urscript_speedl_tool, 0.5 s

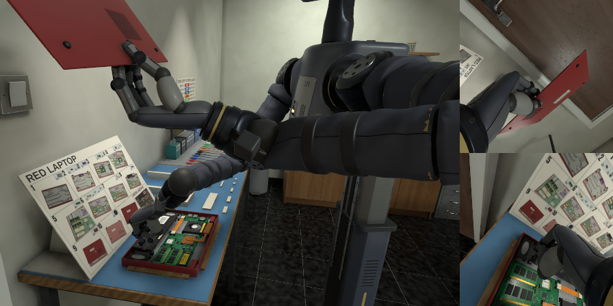R -213 477 670, -1 100 0, -98 -1 20, 0, tips 21 44 81, 17 48 125, 6 44 74, -10 40 67, -22 39 60. L -137 -11 392, -50 -86 9, 86 -50 6, 0, tips 15 -41 124, 21 -53 125, 4 -51 125, -11 -48 119, -28 -53 108. Base. Camera 522, 1 29 96, 100 -4 0

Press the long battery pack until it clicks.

speedl(in_tool([-0.032, -0.007, -0.014, 0.00, 0.00, 0.00]), a=5) # right
rq_move(255) # right
set_thumb([0.000, 0.000, 0.000]) # right
set_index([0.000, 0.000, 0.000]) # right
set_middle([0.000, 0.000, 0.000]) # right
set_ring([0.000, 0.000, 0.000]) # right
set_little([0.000, 0.000, 0.000]) # right
speedl(in_tool([0.000, 0.000, 0.000, 0.00, 0.00, 0.00]), a=5) # left
rq_move(255) # left
set_thumb([0.000, 0.000, 0.000]) # left
set_index([0.000, 0.000, 0.000]) # left
set_middle([0.000, 0.000, 0.000]) # left
set_ring([0.000, 0.000, 0.000]) # left
set_little([0.000, 0.000, 0.000]) # left
set_base([0.000, 0.000, 0.000])
